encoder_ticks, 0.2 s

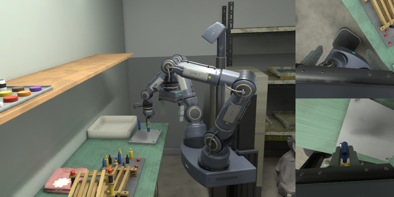R joints 7 10 -32 114 -14 46 -32, 316 -430 136, 0 0 -100, 6 -100 0, 18. L joints -54 -12 -27 95 -23 104 54, 297 241 410, 0 0 -100, 50 -87 0, 110. Torso joints 565. Base. Camera 556 1429 793, -13 -96 -24, -99 14 -4
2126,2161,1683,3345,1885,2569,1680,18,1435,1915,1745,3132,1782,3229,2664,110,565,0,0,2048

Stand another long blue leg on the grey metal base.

2216,2162,1662,3308,1926,2576,1538,0,1435,1915,1746,3132,1782,3229,2665,110,565,0,0,2048
